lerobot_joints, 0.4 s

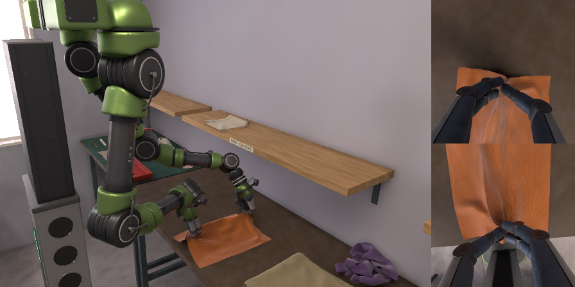R joints -27 -22 107 35 -61 102, 338 -45 855, 21 0 -98, 0 -100 0, 0, tips 0 -7 143, 12 6 146, -12 9 145. L joints -23 23 57 37 -56 93, 610 -46 856, 26 2 -97, 0 -100 -2, 0, tips 0 5 143, 12 -8 146, -12 -13 146. Torso joints 758. Base. Camera -208 -1018 1607, 52 79 -33, 83 -55 0
{"right_j1.pos": -26.7, "right_j2.pos": -21.6, "right_j3.pos": 107.3, "right_j4.pos": 35.0, "right_j5.pos": -60.8, "right_j6.pos": 101.8, "right_grip.pos": 0, "right_thumb_x.pos": 0.0, "right_thumb_y.pos": -6.9, "right_thumb_z.pos": 143.5, "right_index_x.pos": 11.5, "right_index_y.pos": 6.0, "right_index_z.pos": 145.5, "right_middle_x.pos": -11.5, "right_middle_y.pos": 8.8, "right_middle_z.pos": 145.4, "left_j1.pos": -23.0, "left_j2.pos": 22.8, "left_j3.pos": 57.3, "left_j4.pos": 36.9, "left_j5.pos": -56.5, "left_j6.pos": 93.1, "left_grip.pos": 0, "left_thumb_x.pos": 0.0, "left_thumb_y.pos": 5.1, "left_thumb_z.pos": 143.3, "left_index_x.pos": 11.5, "left_index_y.pos": -7.7, "left_index_z.pos": 146.4, "left_middle_x.pos": -11.5, "left_middle_y.pos": -12.5, "left_middle_z.pos": 145.5, "t1.pos": 757.8, "forward.pos": 0.0, "left.pos": 0.0, "turn_left.pos": 0.0}

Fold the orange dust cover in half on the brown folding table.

{"right_j1.pos": -26.0, "right_j2.pos": -26.4, "right_j3.pos": 117.3, "right_j4.pos": 33.7, "right_j5.pos": -65.6, "right_j6.pos": 104.5, "right_grip.pos": 0, "right_thumb_x.pos": 0.0, "right_thumb_y.pos": -5.2, "right_thumb_z.pos": 142.6, "right_index_x.pos": 11.5, "right_index_y.pos": 4.4, "right_index_z.pos": 145.1, "right_middle_x.pos": -11.5, "right_middle_y.pos": 8.4, "right_middle_z.pos": 144.6, "left_j1.pos": -25.5, "left_j2.pos": 16.5, "left_j3.pos": 73.0, "left_j4.pos": 33.5, "left_j5.pos": -60.1, "left_j6.pos": 99.5, "left_grip.pos": 0, "left_thumb_x.pos": 0.0, "left_thumb_y.pos": 2.6, "left_thumb_z.pos": 142.5, "left_index_x.pos": 11.5, "left_index_y.pos": -3.0, "left_index_z.pos": 144.5, "left_middle_x.pos": -11.5, "left_middle_y.pos": -11.3, "left_middle_z.pos": 145.1, "t1.pos": 757.8, "forward.pos": 0.1, "left.pos": 0.0, "turn_left.pos": 0.0}
